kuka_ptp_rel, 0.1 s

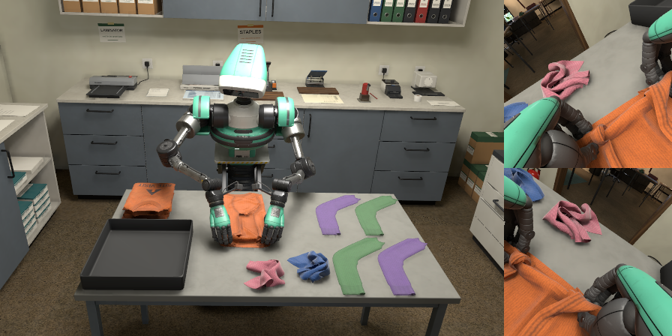R joints 78 28 -74 72 55 -53 43, 674 -72 22, -1 19 -98, 99 13 2, 2, tips 17 43 122, 20 60 125, 4 59 124, -13 55 122, -28 56 109. L joints 56 14 -35 73 32 -67 24, 675 70 22, 0 -20 -98, -99 15 -3, 2, tips 17 -42 122, 20 -60 126, 4 -59 125, -13 -55 122, -28 -56 109. Torso joints 217. Base. Camera 2068 -86 1012, -90 6 -44, 5 100 3

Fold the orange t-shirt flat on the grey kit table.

R: PTP_REL {A1 0.09, A2 0.84, A3 0.25, A4 1.74, A5 -0.35, A6 -0.59, A7 0.71}
R: GRIP(0.0)
R: SET_middle({middle_x 0.4, middle_y -1.0, middle_z -0.1})
L: PTP_REL {A1 -0.32, A2 0.51, A3 0.15, A4 1.80, A5 -0.12, A6 -0.93, A7 0.47}
L: GRIP(0.0)
L: SET_index({index_x 0.2, index_y 1.0, index_z -0.3})
L: SET_ring({ring_x -0.2, ring_y 1.3, ring_z 0.3})
